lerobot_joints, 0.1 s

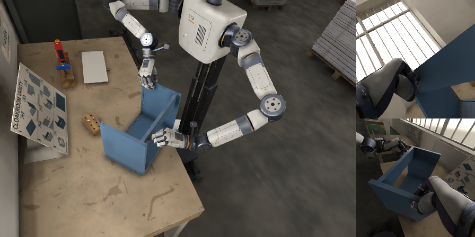R joints 85 40 -107 133 34 -49 100, 387 15 1116, -17 41 -89, 92 38 0, 10, tips 13 32 124, 17 56 125, 4 57 125, -12 57 122, -29 57 109. L joints 60 66 -99 90 61 41 12, 597 260 1099, 65 -54 -53, -41 34 -85, 0, tips 21 -44 80, 17 -49 125, 6 -43 74, -10 -40 66, -22 -39 59. Torso joints 884. Base. Camera 965 631 1888, -52 -38 -76, -72 67 16
{"right_j1.pos": 85.0, "right_j2.pos": 40.0, "right_j3.pos": -107.0, "right_j4.pos": 133.2, "right_j5.pos": 34.4, "right_j6.pos": -49.3, "right_j7.pos": 100.3, "right_grip.pos": 10, "right_thumb_x.pos": 13.3, "right_thumb_y.pos": 31.9, "right_thumb_z.pos": 124.2, "right_index_x.pos": 17.0, "right_index_y.pos": 56.4, "right_index_z.pos": 124.6, "right_middle_x.pos": 3.8, "right_middle_y.pos": 57.1, "right_middle_z.pos": 124.7, "right_ring_x.pos": -12.2, "right_ring_y.pos": 57.2, "right_ring_z.pos": 122.0, "right_little_x.pos": -29.5, "right_little_y.pos": 56.5, "right_little_z.pos": 109.4, "left_j1.pos": 60.3, "left_j2.pos": 65.7, "left_j3.pos": -98.8, "left_j4.pos": 90.3, "left_j5.pos": 61.0, "left_j6.pos": 41.3, "left_j7.pos": 11.7, "left_grip.pos": 0, "left_thumb_x.pos": 21.3, "left_thumb_y.pos": -43.8, "left_thumb_z.pos": 80.3, "left_index_x.pos": 17.0, "left_index_y.pos": -48.8, "left_index_z.pos": 124.8, "left_middle_x.pos": 6.2, "left_middle_y.pos": -43.5, "left_middle_z.pos": 74.3, "left_ring_x.pos": -10.1, "left_ring_y.pos": -40.5, "left_ring_z.pos": 66.0, "left_little_x.pos": -22.5, "left_little_y.pos": -38.9, "left_little_z.pos": 59.4, "t1.pos": 883.6, "forward.pos": 0.0, "left.pos": 0.0, "turn_left.pos": 0.0}

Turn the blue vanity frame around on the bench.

{"right_j1.pos": 80.6, "right_j2.pos": 33.6, "right_j3.pos": -103.8, "right_j4.pos": 134.2, "right_j5.pos": 28.9, "right_j6.pos": -61.0, "right_j7.pos": 110.5, "right_grip.pos": 0, "right_thumb_x.pos": 22.3, "right_thumb_y.pos": 68.9, "right_thumb_z.pos": 106.2, "right_index_x.pos": 19.6, "right_index_y.pos": 41.4, "right_index_z.pos": 118.6, "right_middle_x.pos": 4.7, "right_middle_y.pos": 49.7, "right_middle_z.pos": 121.6, "right_ring_x.pos": -12.0, "right_ring_y.pos": 53.2, "right_ring_z.pos": 119.9, "right_little_x.pos": -28.1, "right_little_y.pos": 53.6, "right_little_z.pos": 108.5, "left_j1.pos": 64.3, "left_j2.pos": 61.7, "left_j3.pos": -102.3, "left_j4.pos": 83.3, "left_j5.pos": 55.2, "left_j6.pos": 43.8, "left_j7.pos": 20.2, "left_grip.pos": 0, "left_thumb_x.pos": 21.6, "left_thumb_y.pos": -44.1, "left_thumb_z.pos": 80.3, "left_index_x.pos": 17.0, "left_index_y.pos": -47.9, "left_index_z.pos": 124.9, "left_middle_x.pos": 6.2, "left_middle_y.pos": -43.2, "left_middle_z.pos": 74.4, "left_ring_x.pos": -10.1, "left_ring_y.pos": -40.6, "left_ring_z.pos": 66.0, "left_little_x.pos": -22.5, "left_little_y.pos": -38.9, "left_little_z.pos": 59.3, "t1.pos": 883.7, "forward.pos": 0.0, "left.pos": 0.1, "turn_left.pos": 0.0}
